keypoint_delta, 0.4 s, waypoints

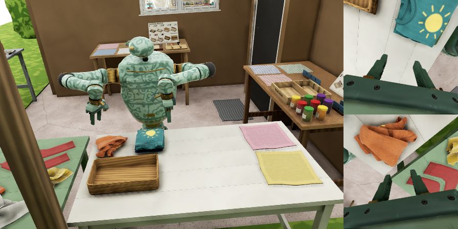R -471 729 1299, -20 98 8, -42 -1 -91, 44. L -57 722 1286, 0 100 -1, -16 1 99, 60. Base. Camera 1736, -2 48 88, 100 5 0

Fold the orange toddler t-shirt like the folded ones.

R453514513502510453558493443 L500499500 B500500500
